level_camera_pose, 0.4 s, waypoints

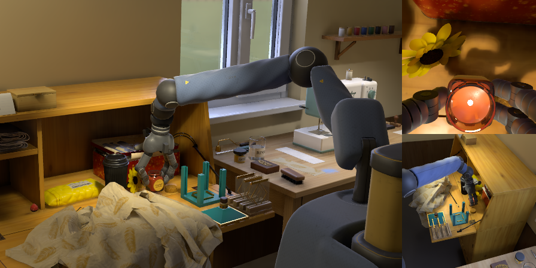R -138 685 1879, -11 98 16, 80 -1 60, 45, tips 0 -34 176, 15 34 178, -15 35 178. Base. Camera 740, 1 27 96, 100 -3 0
R466671720489598516580499560045t500500500i500500500m500500500 B500500500

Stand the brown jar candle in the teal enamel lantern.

R480644710489598516580499560030t500514497i500490498m500488498
